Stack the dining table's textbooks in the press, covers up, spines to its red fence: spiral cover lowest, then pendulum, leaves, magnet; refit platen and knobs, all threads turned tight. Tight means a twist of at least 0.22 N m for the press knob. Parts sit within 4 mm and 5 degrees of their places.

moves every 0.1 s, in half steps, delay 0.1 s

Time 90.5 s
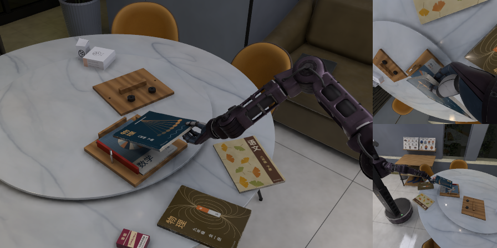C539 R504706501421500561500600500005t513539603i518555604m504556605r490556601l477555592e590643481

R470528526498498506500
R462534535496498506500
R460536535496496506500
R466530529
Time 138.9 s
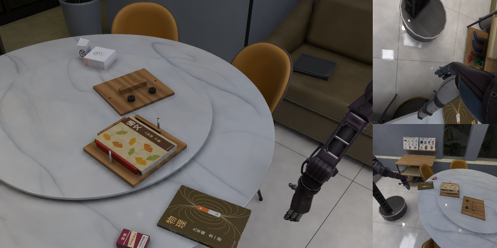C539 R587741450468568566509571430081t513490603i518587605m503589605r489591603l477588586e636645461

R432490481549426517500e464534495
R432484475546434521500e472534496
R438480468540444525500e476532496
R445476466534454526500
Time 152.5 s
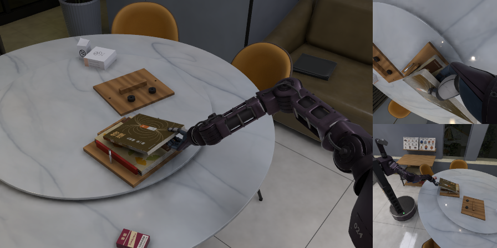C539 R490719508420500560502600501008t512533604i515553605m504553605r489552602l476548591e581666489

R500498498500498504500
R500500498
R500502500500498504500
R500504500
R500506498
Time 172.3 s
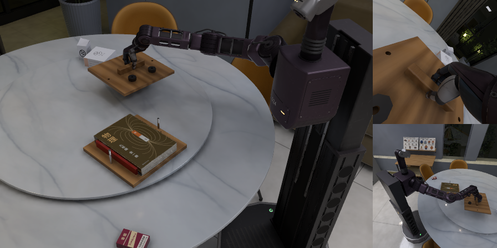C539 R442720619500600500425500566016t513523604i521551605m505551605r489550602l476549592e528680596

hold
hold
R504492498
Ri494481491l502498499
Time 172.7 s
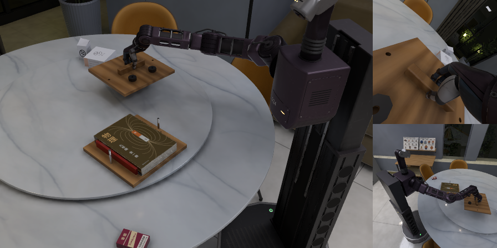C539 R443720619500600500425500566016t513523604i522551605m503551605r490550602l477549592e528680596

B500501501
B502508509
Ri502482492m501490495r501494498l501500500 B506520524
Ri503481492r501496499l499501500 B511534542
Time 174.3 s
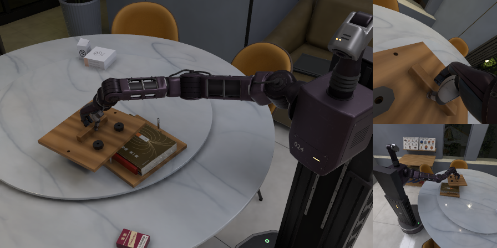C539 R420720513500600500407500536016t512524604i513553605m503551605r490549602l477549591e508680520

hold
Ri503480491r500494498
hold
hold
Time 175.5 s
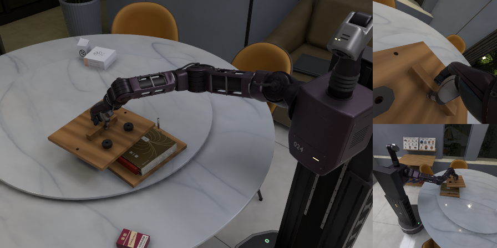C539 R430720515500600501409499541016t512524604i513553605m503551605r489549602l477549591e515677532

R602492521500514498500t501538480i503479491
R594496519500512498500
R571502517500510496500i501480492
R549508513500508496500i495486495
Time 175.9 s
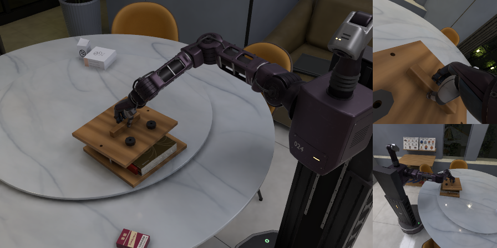C539 R450720519500600501413499549016t511523604i522552605m504551605r489550603l477549591e524654545

R525508506t505540480i493491497m500491496r501492497
R508504503
Rt507539480i497486494
R502496498i498481492m501489495
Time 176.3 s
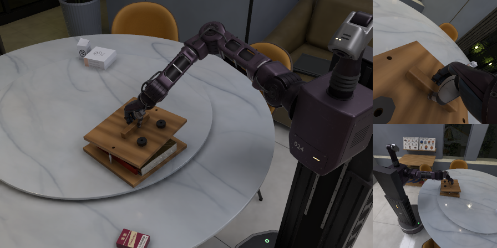C539 R456723521501600501415500552016t509524604i519553606m503552606r489551603l477550591e526648545

R504494498i498479491
hold
hold
Ri503479490
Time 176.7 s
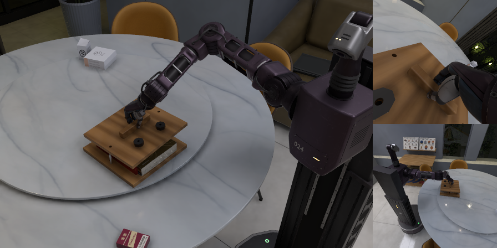C539 R456723521501600501415501552016t511524604i514553605m504552606r490550603l477549591e526648545

hold
hold
hold
R502494498i502480492r500493497
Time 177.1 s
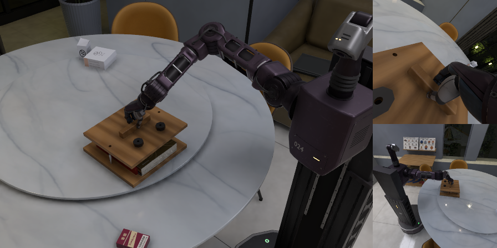C539 R456723521501600501415501552016t512524604i515553605m504552605r490549603l477549591e526648545

hold
hold
Ri495485494
Ri493488496
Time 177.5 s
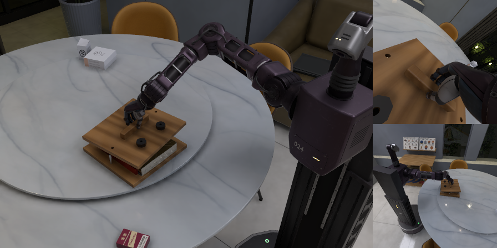C539 R456723521501600501415501552016t512522605i524551605m504551605r489550603l477550591e525648545

hold
Ri497484493
R502494498i499480492
R500494498
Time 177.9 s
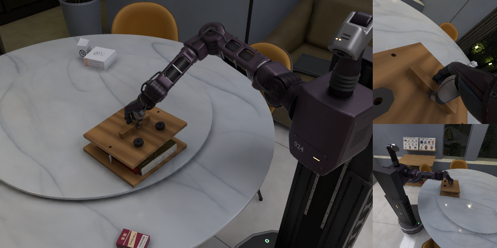C539 R456723521501600501415501552016t513524604i519554606m504552606r488550602l477549591e525648545

hold
Ri495483493
R500492500
hold
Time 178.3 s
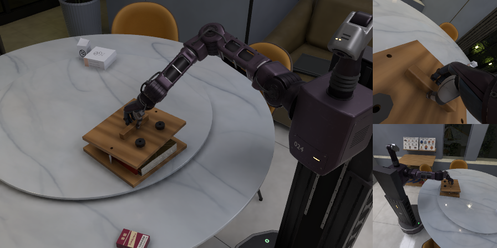C539 R456723521501600501415501552016t512523604i522552605m504552605r489550603l477550591e525649545

R500492498i497481492l501499500
hold
hold
hold
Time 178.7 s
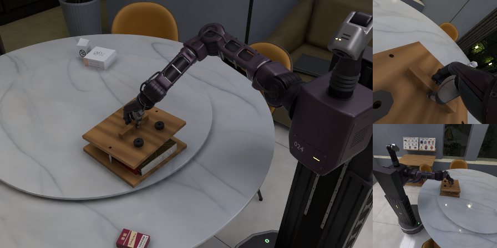C539 R455723521501600501415501552016t513524604i520553606m504552605r488550602l478550591e525649545

hold
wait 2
R502492498
R502490498
R502488498
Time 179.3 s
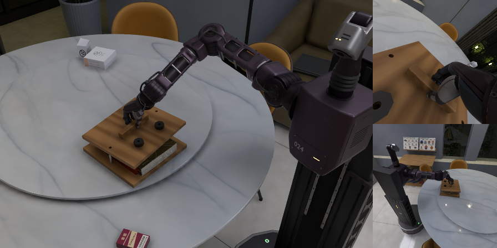C539 R455723521501600501415501552016t513524604i521553606m504552605r488550602l478550591e525649545

R504488498t503538480r502492496l500499500
R504490498498500502500
R504492500
R504492500498500502500
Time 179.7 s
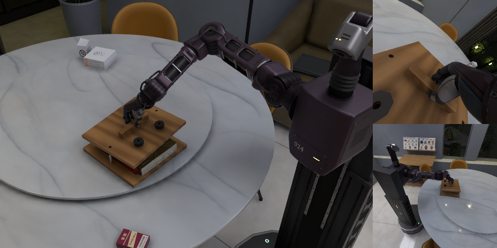C539 R455722521500600500415500552016t513524604i521553606m504552605r489550602l478550591e526648545

R504492498496500502500t503538480r501493497l500498500
hold
R504494498498500502500
R504494498
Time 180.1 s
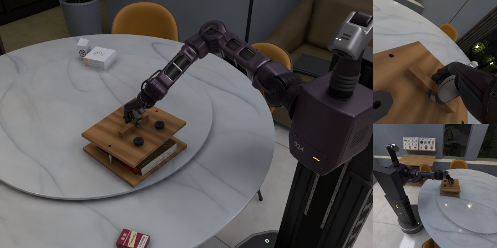C539 R456721521499600498415500552016t513524604i521553606m504552605r490550602l477549592e526647545

hold
Ri496480491l501497499
hold
hold
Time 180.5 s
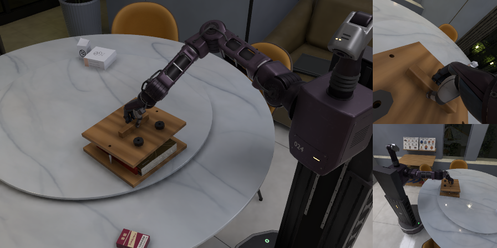C539 R456721521499600498415500552016t513524604i518553605m504552605r490550602l477548591e526646545

hold
Rt503538480r501496498l499500500
hold
R504496498
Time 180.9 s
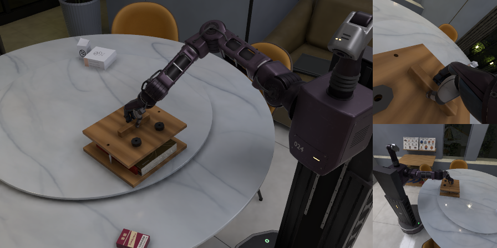C539 R456721521499600498415500552016t513524604i516553605m504551605r490549601l477547591e526646545

R504496498498500500500
R504498498
hold
R504496500500500502500r500497499
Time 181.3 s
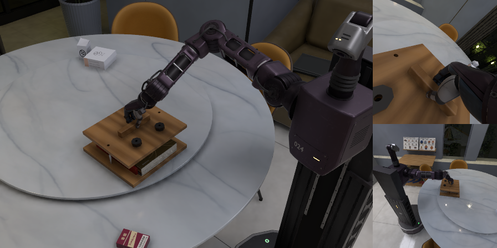C539 R456722521499600497415500552016t513524604i516553605m504551605r490549601l477547591e526646545

hold
hold
R502494498
hold
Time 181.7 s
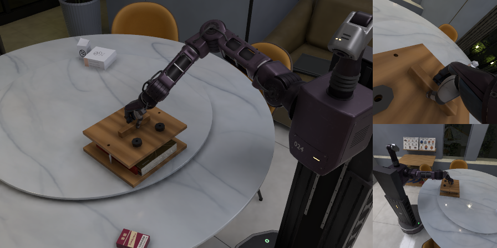C539 R456722521498600497415499552016t513524604i516553605m504551605r490549601l477547591e526646545

hold
hold
hold
hold
R502492498498498500500
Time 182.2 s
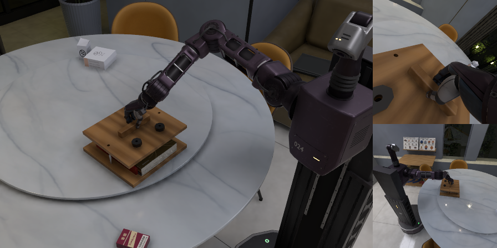C539 R456722521498600497415499552016t513524604i516553605m504551605r490549601l477547591e526646545

hold
hold
R504494498500498502500
Rt502537480m500490495
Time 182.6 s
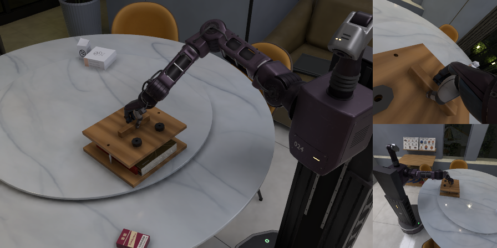C539 R456722521498600496414500552016t513524604i516553605m504551605r490549601l477547591e526646545

R502494498498498500500
hold
hold
hold
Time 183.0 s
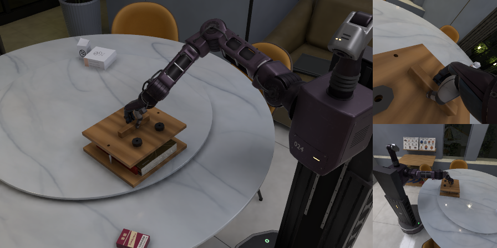C539 R456722521497600495414500550016t513524604i516553605m503551605r490549601l477547591e527645545

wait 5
R504494498
hold
hold
R504494498
R504498498
R502502498
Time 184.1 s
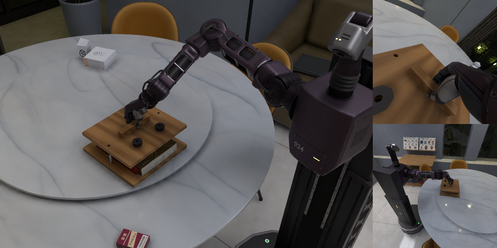C539 R456722520497600496414500550016t513524604i516553605m503551605r490549601l477547591e527645545

R502504500
R502506500
R504506498t501537481r500498500l499500500
R504506498
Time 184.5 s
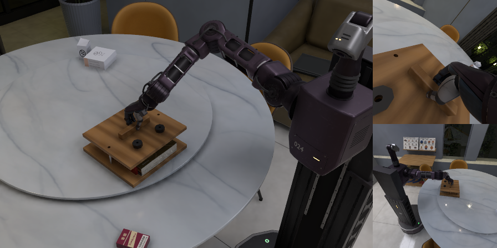C539 R456725521497600496414500550016t513524604i516553605m503551605r490549602l477547591e526647545

R502504498
R502502498r500496499
hold
R504496498
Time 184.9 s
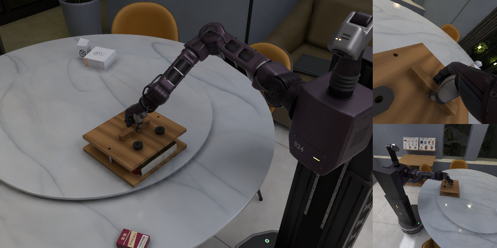C539 R456727521497600496414500551016t512524604i516554605m503552605r490550602l476548591e526649545

hold
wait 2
R502496498
R502500498
R502506500
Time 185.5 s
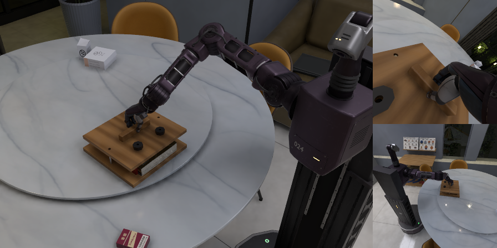C539 R456727520497600496414500551016t512524604i516554605m503552605r489550602l476548591e526649545

R504510500500498502500
R504512500
R502512498
R502510498
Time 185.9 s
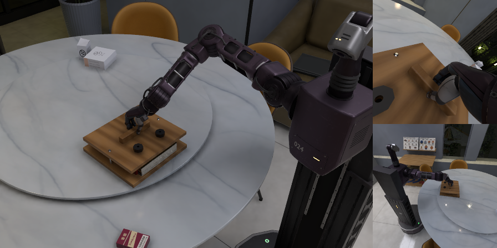C539 R456730521496600496413499550016t512524604i516554605m503552605r489550602l476548591e525651545

R502504498i501479491r500495498l502500500
hold
Rt501537480i498481492m500490496l501500500
Rt500538480i492484494m500491496r501497499l500499500
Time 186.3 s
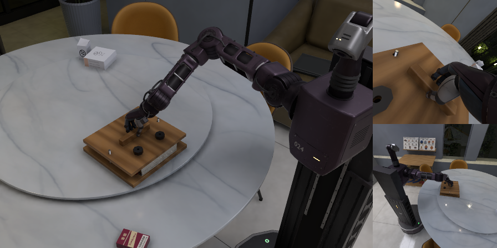C539 R456732521496600496414499550016t514523604i525553606m504551605r489548602l477548591e525653545

Ri493483493
Ri496480491r501496499
R502500500t500520493i499489497m501495498r500497499
Rt501500500i501500500m500499500r500499500l501500500
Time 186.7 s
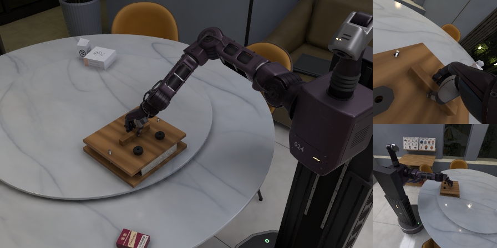C539 R456732520496600496413499550016t512524604i518554605m503552605r489550602l477548591e525653545

R504500500t501498500i502502500m500502500r500502500l500502500
Rt500496500i502504500m500504500r500504500l500504500
Rt500491500i501510500m500510500r499513500l500511500
Rt499491500i500512500m500511500r500510500l500515500
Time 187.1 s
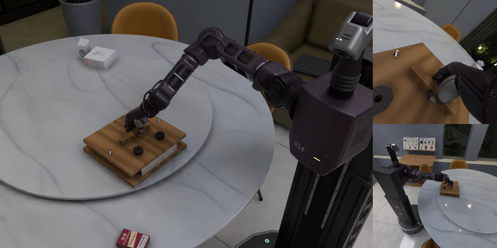C539 R456732521496600496413499550022t513521604i520557606m503554605r489551602l477549591e525653545

Rt500495500i498505500r501510500
Rm501503500l500508500
Rt500501500
hold
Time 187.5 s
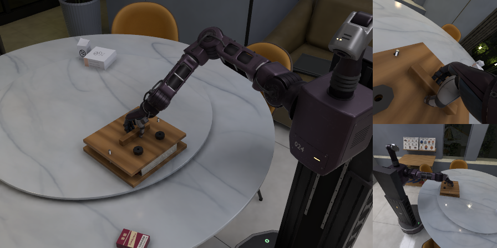C539 R456732521496600495413499550039t513513605i519565606m503564605r489564603l477564592e525653545

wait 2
R500492498
R500480498
R502464498
R502448498
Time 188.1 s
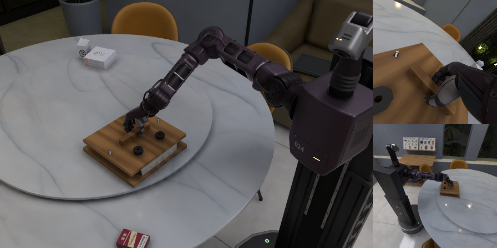C539 R456731521496600495413499550038t513514605i518565606m504564605r490565602l477566592e525652545

R502448498
R502458498
R502474500
R500488500
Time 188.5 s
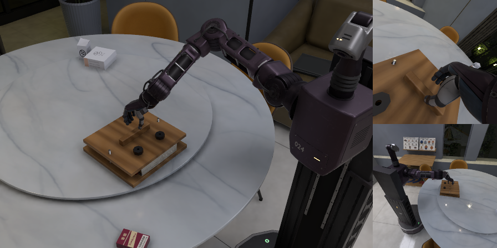C539 R456721520496600496413499550038t513514605i518565606m504564605r490565603l477566592e527644545

hold
hold
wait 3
R500500498
hold
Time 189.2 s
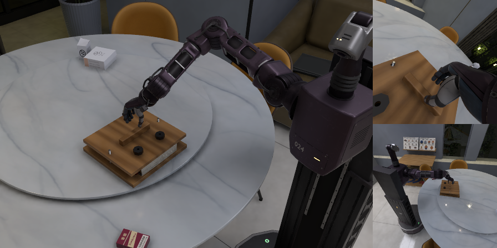C539 R456720521496600495413499550038t513514605i518565606m504564605r490565603l477566592e527644545

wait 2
Rt500499500i499501500
Rt500494501i500507501m500504501r500495498l500499500
Rt500485501i501514501m500512501r500483489l502487497
Rt500479499i502520499m501520500r502470470l505471485
Rt500482498i502517498m502520499r502477463l506469466
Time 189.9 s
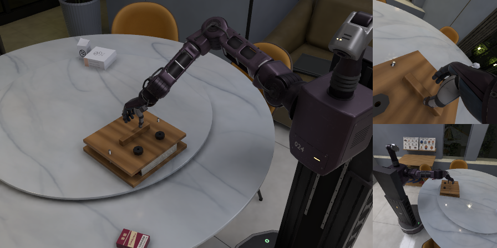C539 R456720521496600495413499550050t512508606i518572607m504569606r490557599l477562591e527644545

Rm502514499r502489467l504483466
Rl501496478
Rl500500492
Rl500500498
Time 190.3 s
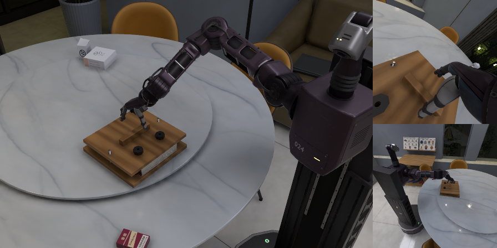C539 R456720521496600495413499550081t512490603i520587605m506589606r492534557l482532554e527644545

R502496498r500500499l500500498
R502484498e500492502
R502468498e500474502
R502452498l500500499e500458502
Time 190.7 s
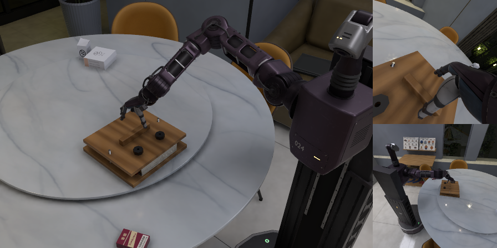C539 R456718521496600495413499550081t512490603i520587605m506590606r492534556l482532552e527643546

R502444498l500500499e502450500
R500446498e502454500
R502458498e500460500
R500460498e500460500
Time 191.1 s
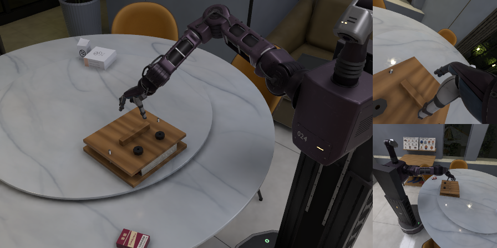C539 R456707521496600496413499550081t512490603i520587605m506590606r492534556l482532551e528633546

R502462498e498462500
R502456500e500460500
R502460498e500462500
R502470498e496470500
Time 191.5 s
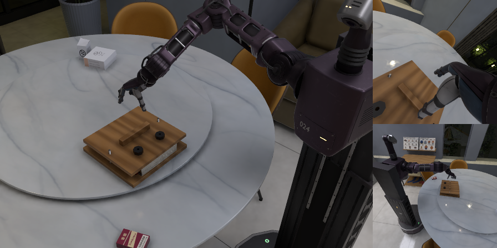C539 R456699521496600496413499550081t512490603i520587605m506590606r492534556l482532551e528625546

Re496484500
hold
hold
hold
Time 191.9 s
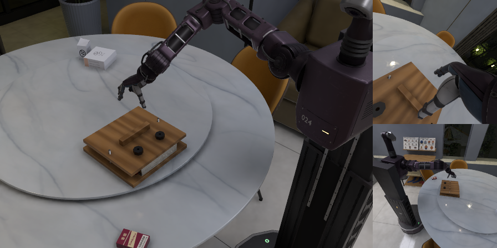C539 R456696521496600495413499550081t512490603i520587605m506590606r492534556l482532551e527621546

hold
hold
B504501499
B515505498
B530510497
